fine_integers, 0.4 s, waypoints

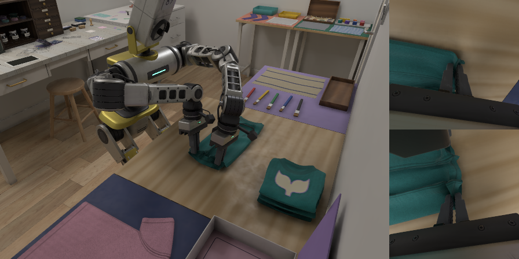R 399 -115 32, 20 -15 -97, 8 -98 16, 7. L 501 -108 31, -6 -17 -98, 7 -98 16, 7. Base. Camera 909 -738 660, -53 64 -56, 77 64 1
39912,-11512,3158,29674,1424,2892,696,50119,-10803,3060,29705,922,-1038,715,0,0,0

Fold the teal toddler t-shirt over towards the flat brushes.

40166,-12601,5658,29601,1423,2891,637,50373,-11892,5560,29643,921,-1019,601,-1,0,-8
